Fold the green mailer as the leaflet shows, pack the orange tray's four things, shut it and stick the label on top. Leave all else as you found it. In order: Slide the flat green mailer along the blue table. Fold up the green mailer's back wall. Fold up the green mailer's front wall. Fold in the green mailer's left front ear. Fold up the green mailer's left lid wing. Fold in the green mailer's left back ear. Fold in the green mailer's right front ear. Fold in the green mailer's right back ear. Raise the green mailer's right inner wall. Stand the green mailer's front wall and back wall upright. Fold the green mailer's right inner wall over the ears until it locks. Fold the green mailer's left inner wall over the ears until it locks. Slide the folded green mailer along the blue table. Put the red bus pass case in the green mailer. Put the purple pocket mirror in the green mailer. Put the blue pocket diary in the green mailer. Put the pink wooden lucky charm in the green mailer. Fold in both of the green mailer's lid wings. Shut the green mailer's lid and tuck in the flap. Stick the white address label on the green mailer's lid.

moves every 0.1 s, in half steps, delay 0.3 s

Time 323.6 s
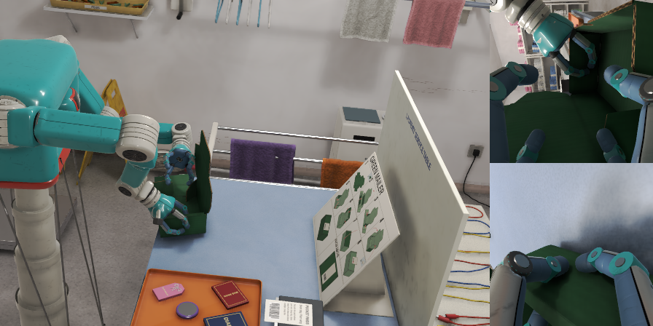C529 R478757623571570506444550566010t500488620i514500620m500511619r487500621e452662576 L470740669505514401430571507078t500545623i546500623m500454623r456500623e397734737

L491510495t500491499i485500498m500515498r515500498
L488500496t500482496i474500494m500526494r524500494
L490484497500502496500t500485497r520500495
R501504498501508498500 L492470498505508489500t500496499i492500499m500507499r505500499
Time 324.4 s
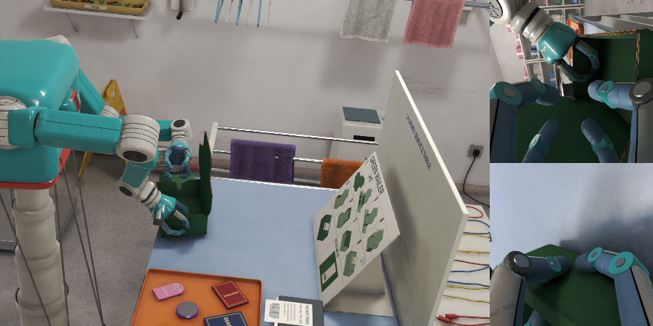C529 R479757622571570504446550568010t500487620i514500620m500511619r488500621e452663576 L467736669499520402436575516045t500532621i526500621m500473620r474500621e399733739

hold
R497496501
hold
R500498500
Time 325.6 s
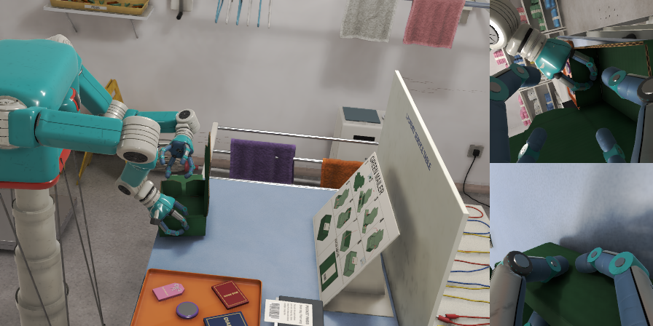C529 R477757622571570501450550570010t500487620i514500620m500511619r489500621e452664577 L466734668489532406448579533073t500543623i543500624m500457623r456500624e405729741

R484508496500508500500 L498494486530534472500
R481508497500510500500 L500496482533538470500
R482508495497510501500 L504500479533538470500
R482508495497510501500 L505502478534538468500
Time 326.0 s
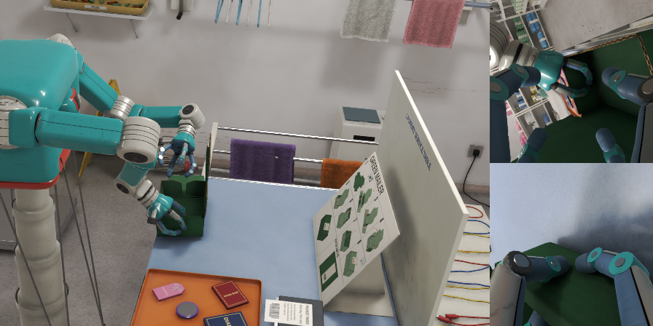C529 R475757622570572498451549572010t500487620i514500620m500511619r489500621e452664577 L466733666479549415468578553073t500543623i543500624m500457623r456500624e413722741

R482508495498510499500 L503504477534538468500
R484508496498510499500 L503504477534538468500
R486508497498508499500 L502504479533538470500
R490508497 L503506481533538470500
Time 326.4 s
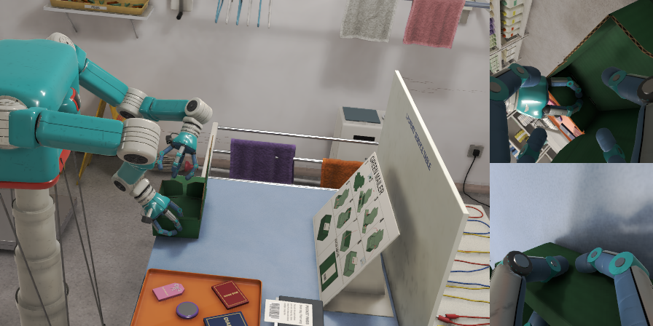C529 R472758621568573493456548575010t500487620i514500620m500511619r489500621e452666578 L467735662472573438504565576073t500543623i543500624m500457623r456500624e425712736

R490508497498504499500 L503510481534538468500
L502512483534538468500
L503512486533538470500
R494508499 L503512486531536471500
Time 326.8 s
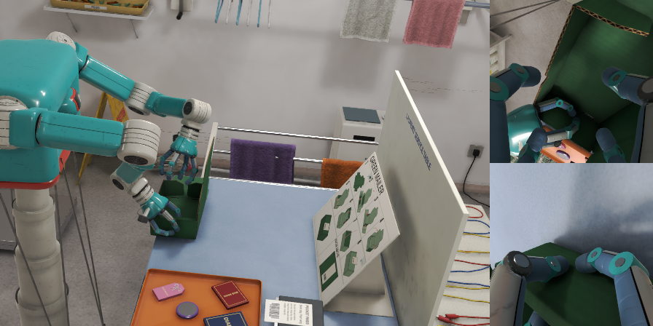C529 R471758621567574490458548577010t500487620i514500620m500511619r489500621e452666579 L467737658478592466540540583073t500543623i543500624m500457623r456500624e432703729

L504512488528532472500
L502510492522524478500
L501506494516516486500
L499502497507508495500
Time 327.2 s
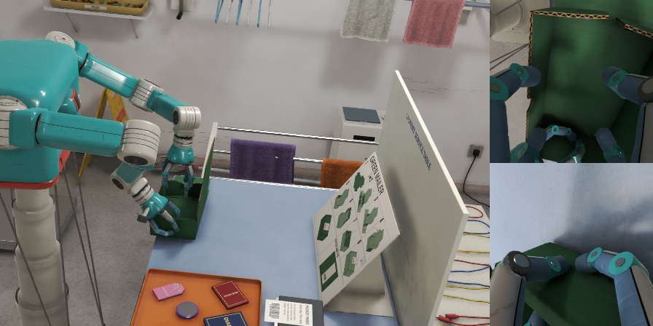C529 R471758621567574490459548577010t500487620i514500620m500511619r489500621e452666579 L469741656494600493566509574073t500543623i543500624m500457623r456500624e436697722

L498498499
hold
hold
L498500499
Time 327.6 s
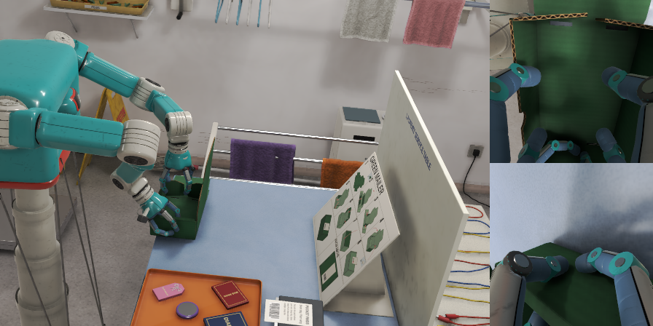C529 R471758621567574490459548577010t500487620i514500620m500511619r489500621e452666579 L469742655500600500572500569073t500543623i543500624m500457623r456500624e437696720

R494506499499498497500 L498506499
R491506500 L499512497
R491504500497496496500 L499518497
R488506501496494498500 L499524497
R488506501498492499500 L501530498501500498500
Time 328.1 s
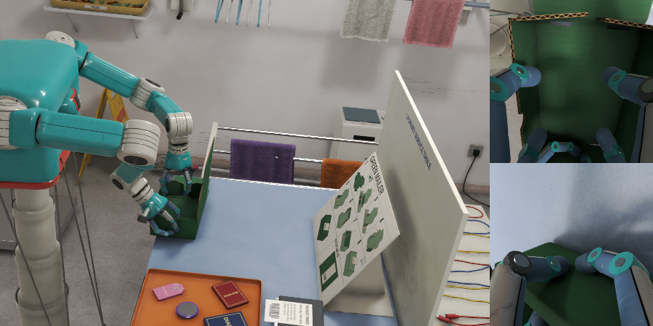C529 R471758621567574491458548577010t500487620i514500620m500511619r489500621e452666578 L469744655500600500572500569073t500543623i543500624m500457623r456500624e437697719

R488506501498492499500 L502542496
Rt500510494i481500489m500484490r518500488 L502552496
R494506499498496499500t500504498i493500497m500494497r506500497 L504554497
Rt500499500i501500500m500501500r499500500 L503550499
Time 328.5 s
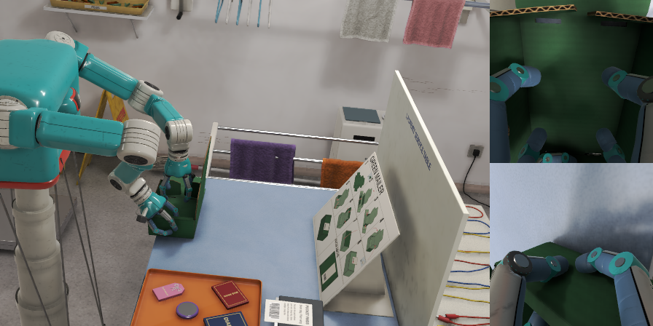C529 R470758621568573494455548575010t500487620i514500620m500511619r489500621e452666578 L469751654500600500572500569073t500543623i543500624m500457623r456500624e435700718

Rt500498500i502500500m500502500r498500500 L500536500
Rt500497500i504500500m500503500r497500500 L500526500
Rt500496500i505500500m500504500r497500499 L498518499
R496504498497498496500t500490502i510500502m500511502r488500501 L497520501
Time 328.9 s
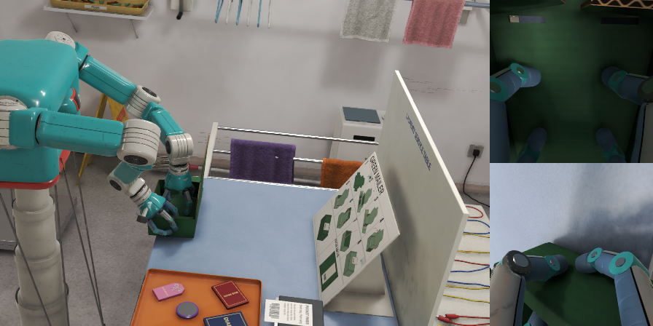C529 R470758622567574494454548574013t500486620i515500620m500512620r487500621e452666578 L470761654500600500572500569073t500543623i543500624m500457623r457500623e433703716

R504502497498496495500t500490502i510500502m500514503r486500501
R511502496t500493502i507500502m500515503
R518502496499496493500t500497501m500512503r495500501
R522500496499496493500t500502501i498500501m500506502r503500501 Lr498500500
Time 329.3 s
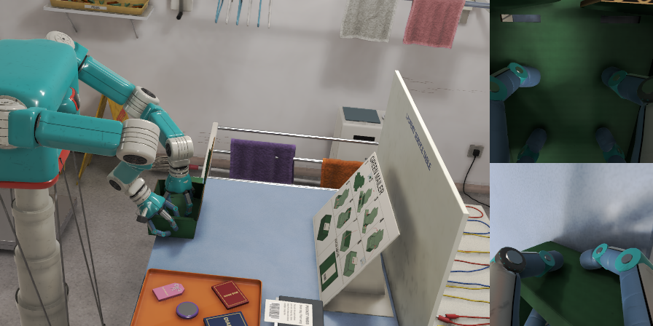C529 R469758622568573495453548574030t500477622i523500621m500521621r478500622e452666578 L470762654500600499572500569073t500543623i544500623m500457623r457500623e433703716

R524500497499496493500t500504501m500502501r503500501 Lm500499501
R529502497499496493500i497500501r504500501
R526502497t500505500i496500500m500499499r505500500e500500504 Li501500501
R521502497500498496500t500506500i495500500r506500500e500500504
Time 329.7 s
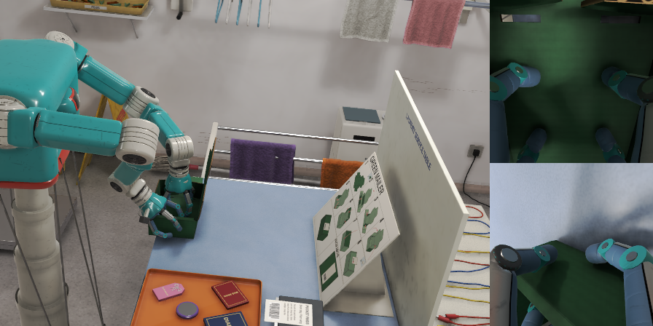C529 R472758622570571497452550572042t500476623i525500623m500532624r474500623e452666578 L471762653500600499572500569073t500543623i543500623m500457622r457500623e433703715

R517502497500500496500i495500500r504500500 Lm500498502r499500501
Rt500505500i495500500m500499500r501500499
Rt500505500i495500500r500500499
Rt500505500i495500500
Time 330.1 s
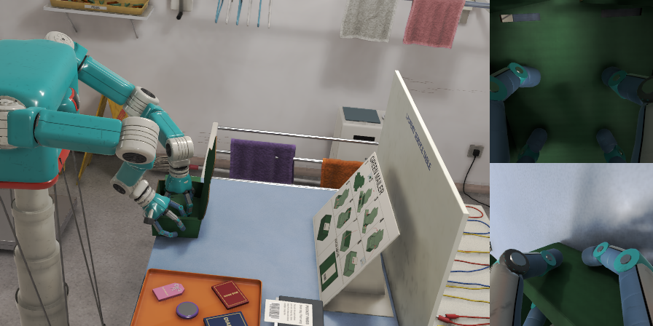C529 R474757622571570499451550571036t500482623i520500623m500532623r477500624e452665578 L470762653500600499572501569072t500543623i543500623m500457622r456500623e433704715

Rt500505500i495500500 Lm500497502
Rt500500499i495500500
Rt500500499i495500500
Rt500502499i498500500 Li502500501
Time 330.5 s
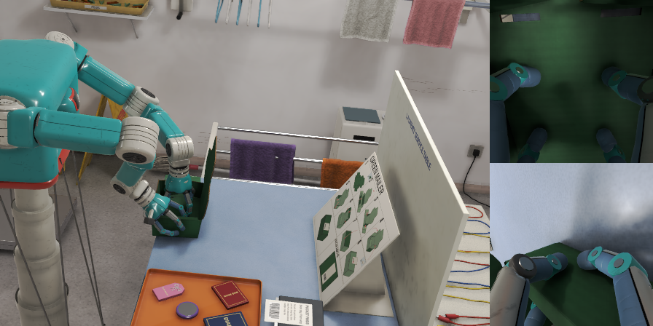C529 R474757622571570499451550572032t500487624i514500624m500532623r477500624e452665578 L470762653500600499572501569072t500543623i543500623m500457623r456500623e433704716

Rt500511495i488500493m500487496r514500494 Lm500496502
Rt500519490i477500484m500475490r525500487
Rt500523485i470500476m500468483r532500480
Ri473500479m500479489r528500482 Lr500500501
Ri475500481m500488495 Lm500495502
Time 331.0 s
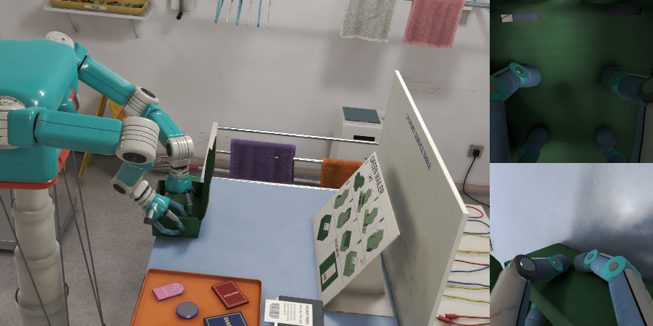C529 R474757621571570499452550572019t500490622i510500622m500523621r481500622e452665578 L470762653500600499572501569072t500543623i543500623m500457623r456500623e433704716

Ri475499481m500489495r526499483 Lm500495501
Ri475499481r526499483 Lm500494501r500500499
R506502501i475499481r526498483 Lr500500499
Ri475498481r526498483 L496516503
R504502502499500497500i475498481m500489495r526498482 L496504504
R501502503i475497481r526497483 L496490504t500502500i505500501m500491501r498500501
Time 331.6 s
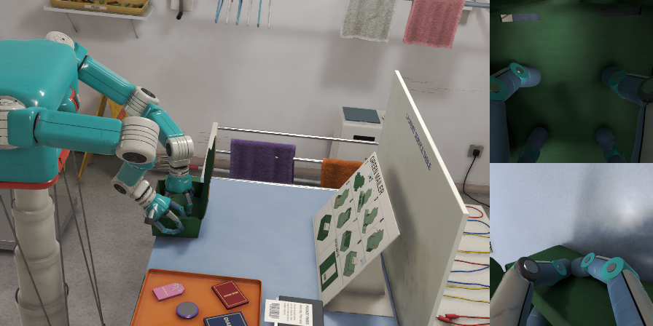C529 R475757621571571498451550572011t500493621i508500621m500517619r483500621e452664578 L470762653500600499572501569072t500543623i543500623m500457623r456500623e433704716

R499502502i475497481r526497482 L497464505i504500500r498500500
R497502501501500498500i476497481m501490496r526497482 L497438505i501500499m500497499
Ri476496481m501490496r526496482 L496428507497498501500t500501500m500503499
Ri476496481m501490496r526496482 L495428509494492508500
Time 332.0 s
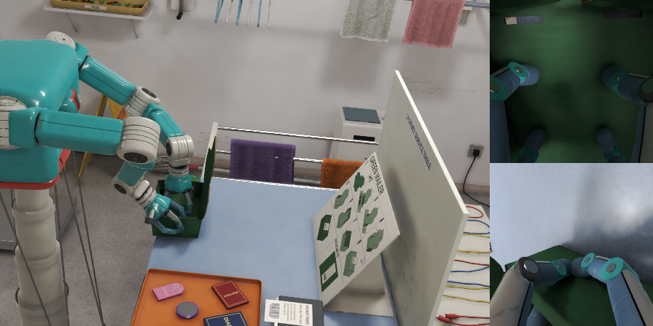C529 R475757621571571498451551571011t500493621i508500621m500517619r483500621e452664578 L470759654500600500572500569080t500544623i547500624m500451624r455500623e434703717

Rt500519486i476496481m501490496r527496482 L496442512486482515500m500503500
Ri476496481m501490496r527496482 L498456513479474523500m500502500
Ri476495481m501490496r527495482 L496472512474466529500
Ri476495481m501491496r527495481 L496478512470462532500
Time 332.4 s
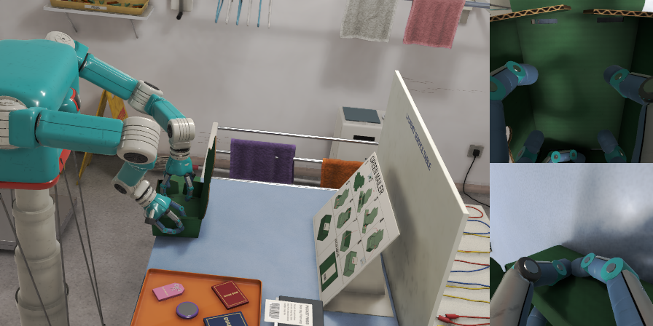C529 R475757621571571499451550571011t500493621i508500621m500517619r483500622e452664578 L469745656495600494567508574079t500545623i546500623m500453623r454500623e436699721

Rt500519485i476495480m501491496r527495481 L496480512468462533500
Rt500520485i475495481m501491496r527495481 L495482513468460533500
Ri475495481m501492497r527494481 L495482513469460534500
Ri476494481m501492497r527494481 L495482513469460534500
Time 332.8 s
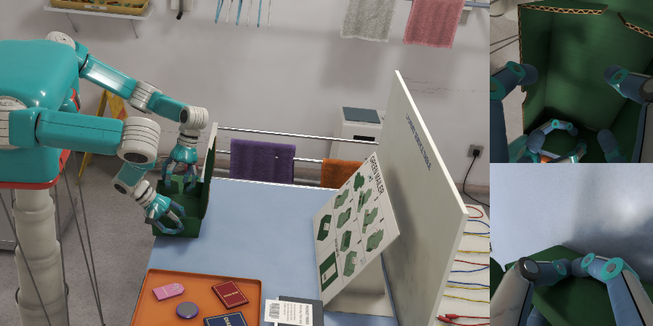C529 R475757621571571499451550571011t500493621i508500621m500517619r483500622e452664578 L469740658477592470541537583078t500545623i546500623m500454623r454500623e433703727

Ri476494481m501492497r527494481 L497484514468460533500
Ri476494481m501492497r527494481 L496486516468462533500
Rt500520484i476494480m501493497r527494480 L495488518469462534500
Ri476494480m501493497r527494480 L496492521469460534500
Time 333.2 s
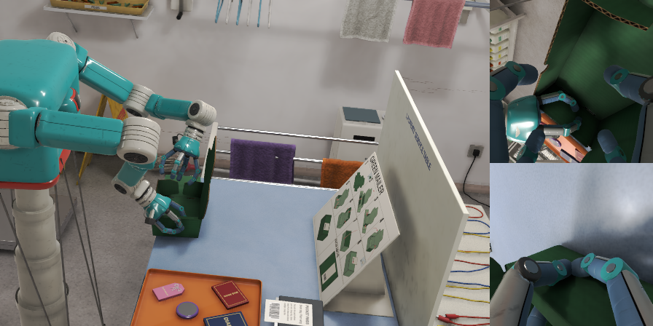C529 R475757621571571499451550571011t500493621i508500621m500517620r483500622e452664578 L468736660469575442503562578078t500545623i546500623m500454623r454500623e427710733

Ri476494480m501493497r527493480 L496494521469460531500
Rt500521484i476493481m501494498r527493481 L496492521469462531500
Ri476493481m501494498r527493480 L501496516469462534500
Ri476493481m501494498r527493480 L507498513469462534500
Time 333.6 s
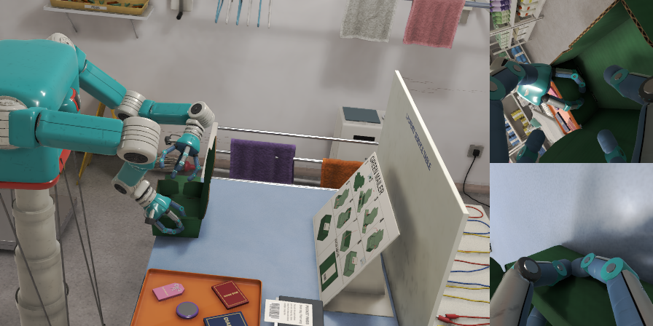C529 R475757621571571499451550571011t500493621i508500621m500517620r483500621e452664578 L468734664474551418466574558078t500545623i546500623m500454623r454500623e418720738

Ri476493481m501494498r527493480 L510502507470462532500
Rt500521483i476493481m501495498r527493480 L512504504472466528500
Ri476493481m501495498r527493480 L510504503478474520500
Ri476492480m501495498r528492479 L506502501487482513500
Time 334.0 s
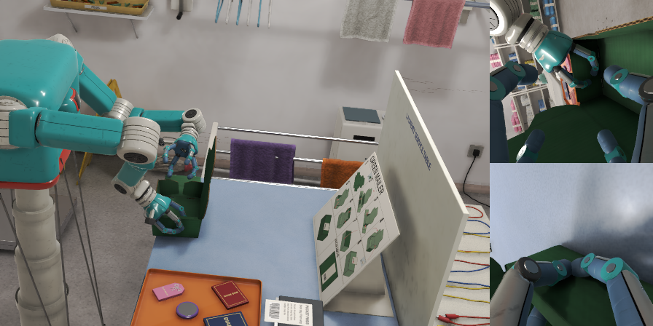C529 R475757621571571499451550571011t500493621i508500621m500517620r483500621e452664578 L470733667490526404435571526078t500545623i546500623m500454623r454500623e407728739

Ri476492481m501496499r528492480 L503500499494490508500
Ri476492481m501496499r528492480 L500498500
Ri476492481m501496499r528492480
Ri476492481m501496499r528492480
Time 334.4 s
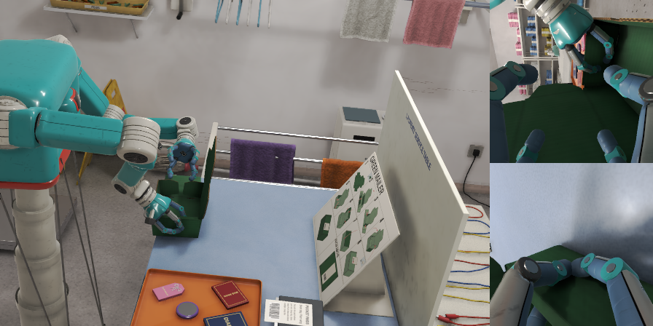C529 R475757621571571499451550571011t500493621i508500621m500517620r483500621e452664578 L472734667501514401424565508078t500545623i546500623m500454623r454500623e401732737

Rt500521484i476492481m501496499r528492479
Ri476491481m501497499r528492479 L500500500
R498502499500502500500t500518487i477491482m501494498r527492480 L502502501
Ri477491482m501494498r527492480 L504506500500500504500
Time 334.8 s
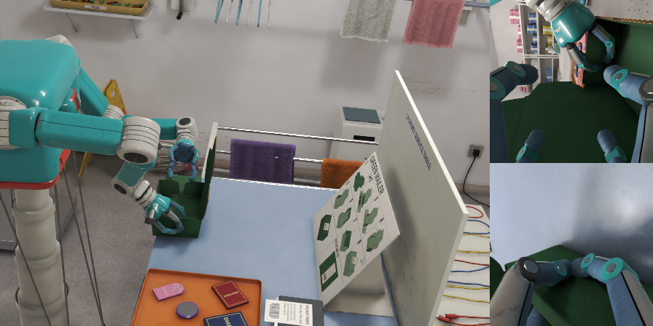C529 R475757621571571499451550571012t500494620i507500620m500519620r484500621e452664578 L472733667502514401424565508078t500545623i546500623m500454623r454500623e401732737

Ri477491482m501494498r527492480 L508510502499500506500
Ri477491482m501494498r527492480 L508512502500500504500
Ri478491482m502495498r527492480 L504512502500500504500
Ri478491482m502495498r527492480 L499512502500500504500
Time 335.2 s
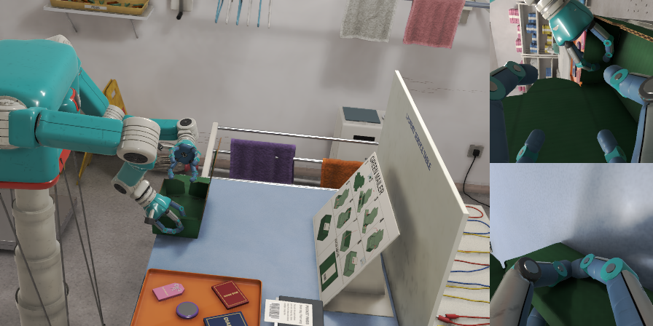C529 R475757621571571498452550572012t500494620i507500620m500519620r483500621e452665578 L473735667501514401423563508078t500545623i546500623m500454623r454500623e402732736

Ri478491482m502495498r527492480 L495510502
Ri478491482m502495498r527492480 L488508501501500503500
Ri478491483m502495499r527492480 L485508499500502504500
Rt500518486i478491483m502495499r527492480 L487508500500502504500
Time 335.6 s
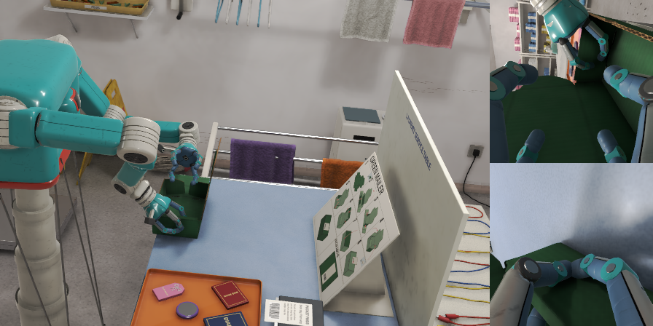C529 R475757621571570498452550572012t500494620i507500620m500519620r483500621e452665578 L474738668501514401421561508078t500545623i546500623m500454623r455500623e402732736

Ri478491483m502495499r527492480 L487508500
Ri478491483m502494498r527492480 L488508501501500498500r497500500
Ri478491483m502494498r527492480 L491506500499500493500r496500501
Ri478491483m502494498r527492480 L494508499500500487500r495500501
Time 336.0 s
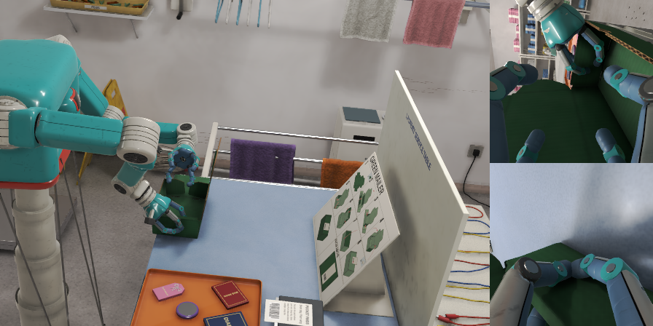C529 R475757621571570498452550572012t500494620i507500620m500519620r483500621e452665578 L471739668500514401420559509078t500545623i546500623m500454623r457500623e400733736

Ri478491483m502495498r527492480 L494508499499500484500r494500500
Ri478491483m502495499r527492480 L494510499501500485500
Ri478491483m502495499r527492480 L496514500500500487500t500503500r500500499
Ri478491483m502495499r527492480 L500516500499500488500t500505500
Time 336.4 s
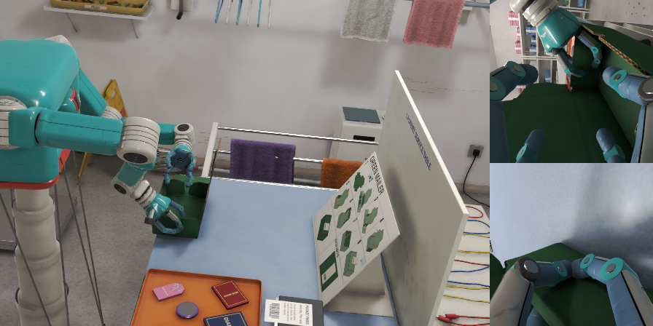C529 R475757621571570498452551572012t500494620i507500620m500519620r483500621e452665578 L469740668501514401425566509075t500543623i546500623m500454623r454500624e398734736

Ri478491483m502494498r527492480 L503518499t500507499r502500500
Ri478491483m502494498r527492480 L505520498499500493500t500508499
Ri478491483m502494498r527492480 L507522499t500509499
Ri478491483m502494498r527492480 L506522501498500490500t500509500
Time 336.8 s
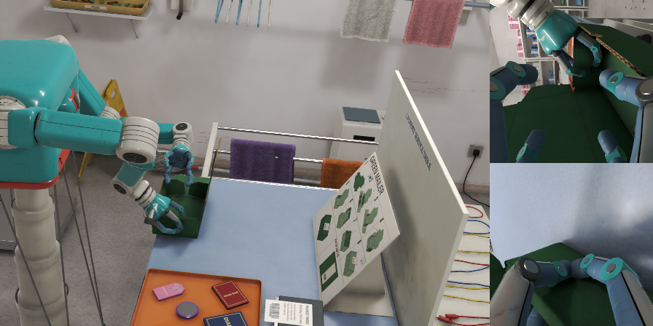C529 R474757621571570498452551572012t500494620i507500620m500519620r484500621e452665578 L469739668501515401428569509073t500541623i546500623m500454623r453500623e398734736

R500500500i478491483m502494498r527492480 L506524501t500510500
Ri478491483m502494498r527492480 Lt500510500
Ri478491483m502494498r527492480 Lt500510500
Ri478491483m502494498r527492480
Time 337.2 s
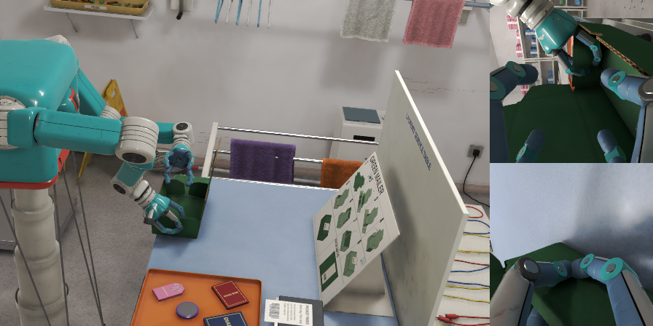C529 R474757621571570498452550572012t500494620i507500620m500519620r484500621e452665578 L469739668501515401429569510075t500543623i546500623m500454623r454500623e399734736

Ri478491483m502494498r527492480 Lt500510499
Rt500514490i482496488m501496499r522497486 Lt500510499
Rt500505497i494497497m500498500r508497496 Lt500510499
Rt500499500i501500500m500501500r499500500 Lt500510499
Rt500498500i502500500m500502500r498500500 Lt500510499
Rt500498500i503500500m500503500r497500500
Lt500510499
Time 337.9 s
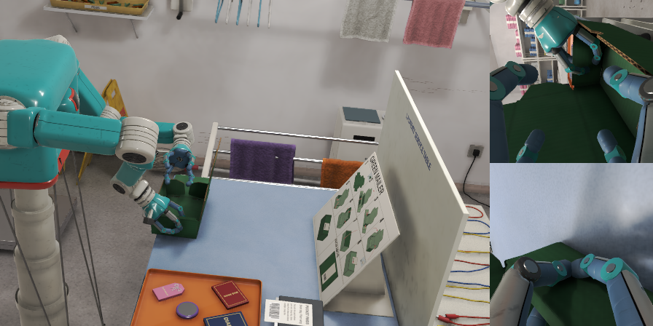C529 R474757621571571498452550572014t500492621i508500621m500519620r483500621e452665578 L469739668501516401428569510077t500545623i546500623m500454623r454500623e399734736

hold
Rm500502501 Lt500510499
Lt500511499
Rt500499500
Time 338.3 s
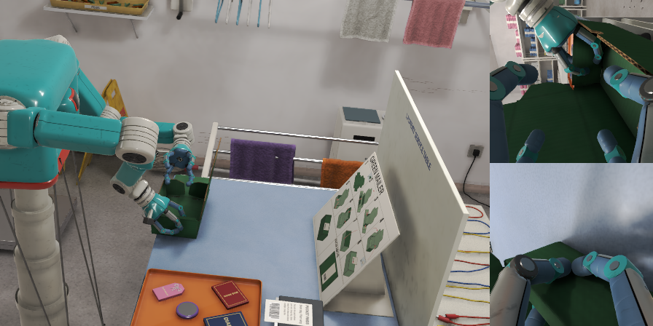C529 R474757621571570498452550572018t500491621i510500621m500522620r480500621e452665578 L469739667501516401428569510078t500545623i546500623m500454623r454500623e399734736

R504500502t500499499m500502500
R503500504500502500500
R502498505498504499500 L501522503
R502498505499504497500 L499516502
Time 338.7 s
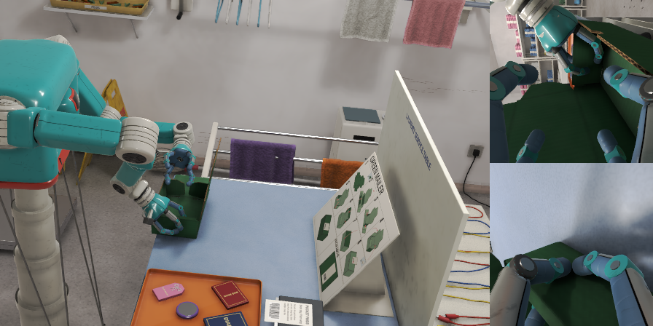C529 R474757621571570498452550572019t500490621i511500621m500523621r480500621e452665578 L470739667501516401428569510078t500545623i546500623m500454623r454500623e399734736

R499496506501504498500 L496508503
R498496508500506500500i499500499 L499498502496500494500
R498496508500506500500m500499500 L501490503496502496500
R498496508t500501500 L510486503496504498500t500505499
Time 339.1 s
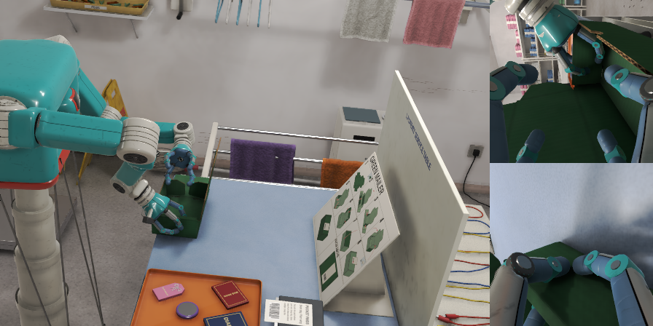C529 R474757622572570496455551573022t500489620i511500621m500524620r479500622e452666579 L470739667501516401429570510080t500548623i546500623m500454623r454500623e399734736

R497496505501504498500 L519484498496506503500t500501500
Rt500502500r501500499 L526486497498506508500t500493501
L529488501500506509500t500491501
Rm500498500 L526492502500508509500t500492501
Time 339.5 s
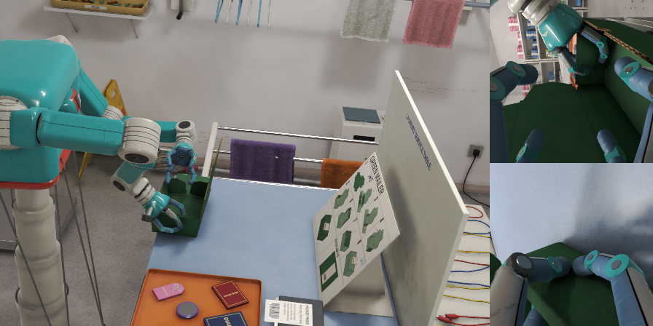C529 R474757623572569494457551575021t500489620i511500620m500524620r479500622e452666581 L472737668499515401429569511088t500556622i546500623m500454623r454500623e402732736

L524492501500508509500
Rr502500500 L519492498501504507500t500498500
L512494499500502504500
Ri498500499m500497499
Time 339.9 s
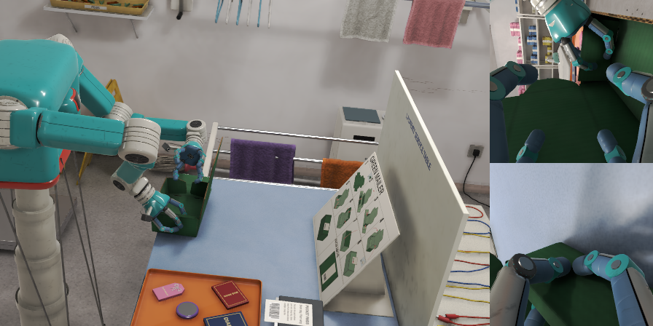C529 R474757623572569494458551575021t500490621i511500620m500524621r479500621e452666581 L478735668492514401424564515079t500547623i546500623m500454623r454500623e411727734

hold
hold
Rr502500499 L499498502
Rt500502499
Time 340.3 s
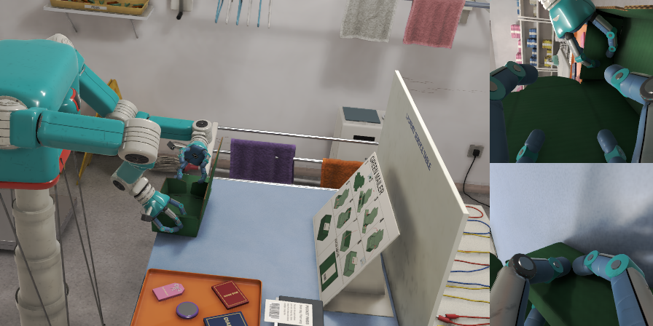C529 R474757623572569494458551575020t500490621i511500620m500523621r480500622e452666581 L479735668491514401423562516078t500546623i546500623m500454623r454500623e413725733

R496496498m500497499
hold
hold
hold
L499500502
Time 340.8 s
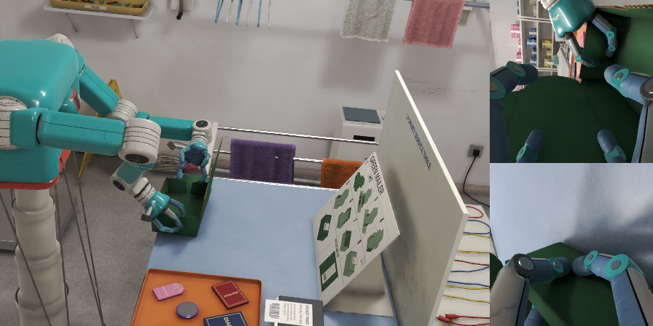C529 R473757623572569494458551575020t500490621i511500620m500523621r480500621e452666581 L480735668491514401423562516078t500546623i546500623m500454623r454500623e413725733

Rt500502498 L499502502501502503500
L500504504
Rm500496499r502500499 L501506507500504504500
Ri498500500 L499510506
Rt500503499 L496512503501502503500
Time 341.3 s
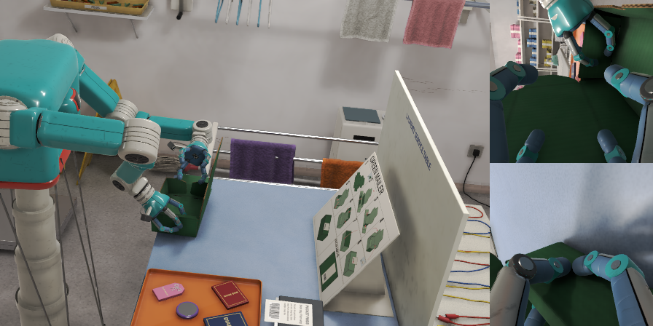C529 R473757623572569493458551575020t500490620i511500620m500523621r480500621e452666581 L480736668490514401423561517078t500546623i546500623m500454623r454500623e414724733

L493514501
L490516502502502505500
Rm500497498 L487516503r496500500
L485514503502502510500r493500500
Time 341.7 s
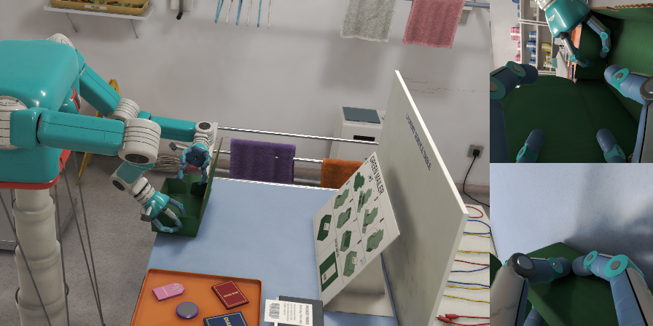C529 R473757623572569493458551575019t500490620i510500621m500523621r480500621e452666581 L480737669488514402422560518078t500546623i546500623m500454623r457500623e415723733

Rt500503498i499500499 L487512503502502510500r490500500
L490512502502500510500r488500500
L488514501r487500499
Ri499500499 L486516502501500507500r485500499
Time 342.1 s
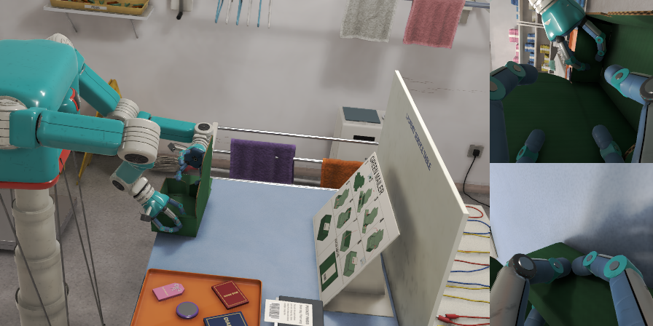C529 R473757623572569493458551575019t500490620i510500621m500522620r480500621e452666581 L478739670486514402421558519078t500546623i546500623m500454623r462500623e415724733

Rm500498499 L487516503500500504500r484500499
L488518501498500499500r483500499
L488520501499500493500r482500498
L487522503500500491500r480500498
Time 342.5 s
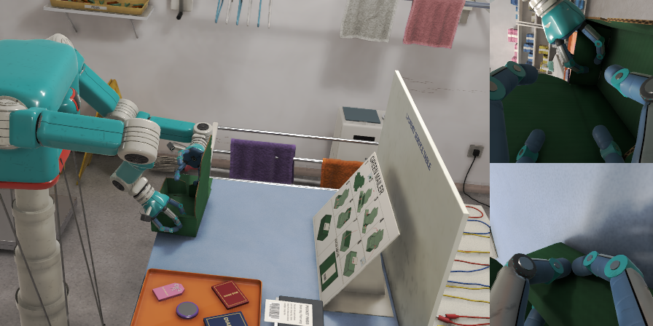C529 R473757623572569493458551575018t500490620i510500620m500522620r480500621e452666581 L477739670486514402421557520078t500546623i546500623m500454623r461500623e413725734

Rm500498500 L490522502498500495500r479500498
L493520501499500497500r479500498
L495522502500500500500r478500497
L499522502498500499500r478500497
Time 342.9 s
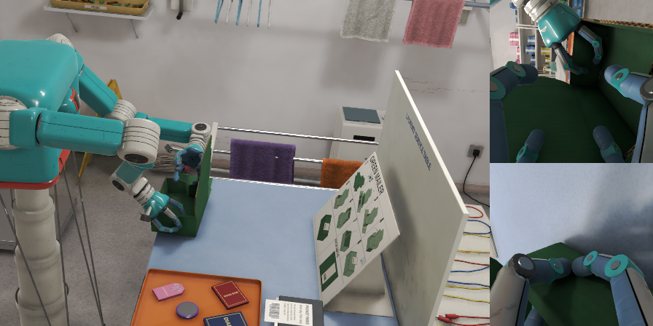C529 R473757623572569493458551575019t500491620i510500620m500523620r480500621e452666581 L476739670487515402427565519078t500546623i546500623m500454623r460500623e412726734

L499524502498500499500t500503500r478500497
L502524501499498497500r478500497
Lt500506500r478500497
L503524504500500500500t500507500
